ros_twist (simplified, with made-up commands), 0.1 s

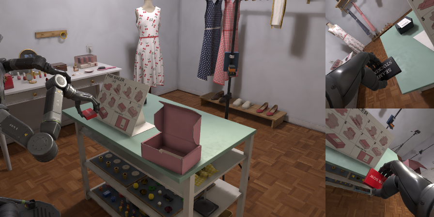R 468 -195 989, 17 2 -99, 98 14 17, 50, tips 15 14 124, 21 78 125, 4 79 126, -12 79 121, -28 75 109. L 424 396 973, 16 6 -99, -91 -37 -17, 53, tips 15 -13 124, 21 -81 125, 4 -80 125, -13 -80 122, -28 -76 109. Base. Camera 258 -1494 1516, 40 84 -37, 90 -43 0

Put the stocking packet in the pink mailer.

right_twist: {linear: {x: -0.004, y: 0.010, z: 0.004}, angular: {x: 0.00, y: 0.00, z: 0.00}}
right_gripper: {position: 0.035}
right_thumb: {thumb_x: 0.000, thumb_y: 0.000, thumb_z: 0.000}
right_index: {index_x: 0.000, index_y: 0.000, index_z: 0.000}
right_middle: {middle_x: 0.000, middle_y: 0.000, middle_z: 0.000}
right_ring: {ring_x: 0.000, ring_y: 0.000, ring_z: 0.000}
right_little: {little_x: 0.000, little_y: 0.000, little_z: 0.000}
left_twist: {linear: {x: -0.004, y: 0.009, z: -0.002}, angular: {x: 0.00, y: 0.00, z: 0.00}}
left_gripper: {position: 0.038}
left_thumb: {thumb_x: 0.000, thumb_y: 0.000, thumb_z: 0.000}
left_index: {index_x: 0.000, index_y: 0.000, index_z: 0.000}
left_middle: {middle_x: 0.000, middle_y: 0.000, middle_z: 0.000}
left_ring: {ring_x: 0.000, ring_y: 0.000, ring_z: 0.000}
left_little: {little_x: 0.000, little_y: 0.000, little_z: 0.000}
cmd_vel: {linear: {x: 0.030, y: -0.201}, angular: {z: 0.10}}
